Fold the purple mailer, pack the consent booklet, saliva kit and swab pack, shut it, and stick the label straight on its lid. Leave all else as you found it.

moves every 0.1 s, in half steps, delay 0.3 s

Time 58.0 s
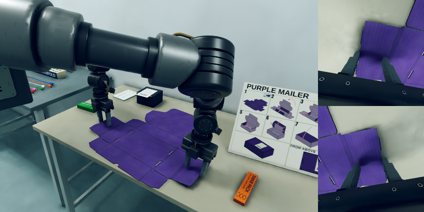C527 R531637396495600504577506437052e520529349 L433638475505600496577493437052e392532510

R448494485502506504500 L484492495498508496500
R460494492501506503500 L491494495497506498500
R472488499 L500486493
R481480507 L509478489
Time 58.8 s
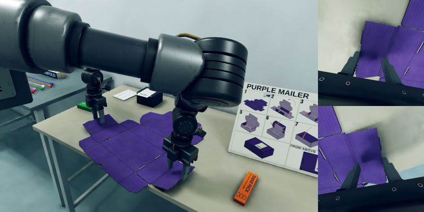C527 R515633390496600504571506430052e521528337 L427634475505600496571494430053e388529513

R482478517 L519478481
R485480517 L517480484
R485486512 L512486488
hold
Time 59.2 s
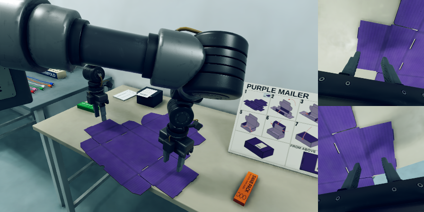C527 R511628393495600505571507430050e521525339 L431628472505600495571492430050e391526512

R510508492 L492506509
R523522479 L477520521
R529534471e498510480 L472534527e474516515
R527538472e498512485 L472540527
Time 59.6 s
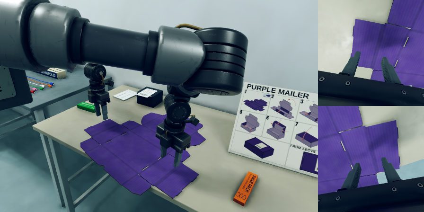C527 R509626395495600505571507430050e521524341 L433626470506600494571492430050e393524511

R523538479 L477538521
R518530485500500500494 L481530519500500500494
R522502490502500501500 L491502523
R528474503 L504474531499500497500
